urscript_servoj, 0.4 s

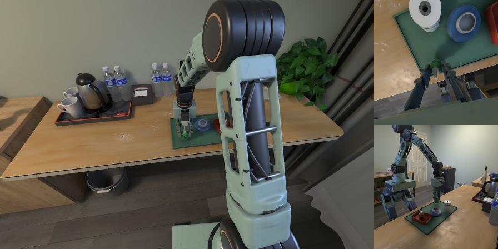R joints -9 33 5 103 -4 44 16, 507 109 64, 0 0 -100, 0 -100 0, 33. Torso joints 262. Camera 0 130 649, 69 -4 -72, -6 -100 0
servoj([-0.1521, 0.5688, 0.0895, 1.8041, -0.0632, 0.7746, 0.2711])
rq_move(194)
set_torso([0.262])

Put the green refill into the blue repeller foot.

servoj([-0.0318, 0.6069, 0.0805, 1.6121, -0.0527, 0.9295, 0.1285])
rq_move(197)
